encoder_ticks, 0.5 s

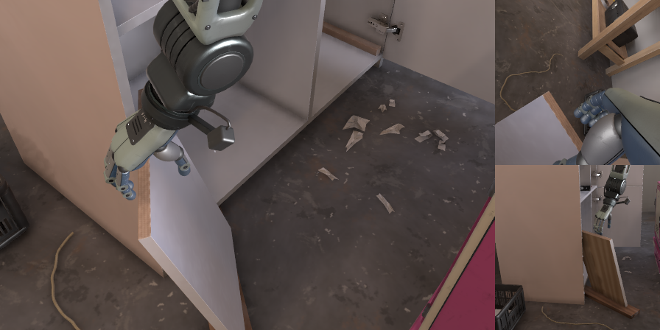R joints 58 52 -6 114 -42 -17 10, 556 -601 481, -23 -4 -97, 84 -51 -18, 60, tips 12 4 104, 18 76 106, 3 75 105, -10 77 102, -23 76 91. Camera 813 -231 1000, -51 -43 -75, -64 76 0
2709,2639,1978,3341,1567,1850,2166,60,12,4,104,18,76,106,3,75,105,-10,77,102,-23,76,91

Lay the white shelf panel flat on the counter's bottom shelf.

2818,2674,2103,3206,1536,2065,2245,60,13,3,104,18,76,106,3,75,105,-10,77,102,-23,78,91
